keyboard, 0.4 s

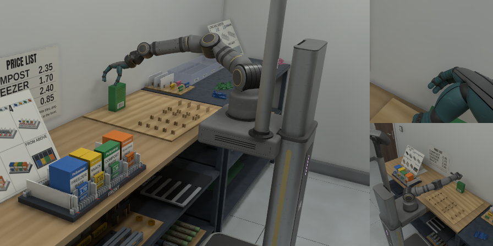R -305 596 2000, -32 88 -35, -87 -12 48, 51, tips 13 8 105, 18 71 105, 3 71 105. Base. Camera 757, 2 36 93, 100 -6 0

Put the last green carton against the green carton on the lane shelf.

> d1 w1 B -1 -64 0.1
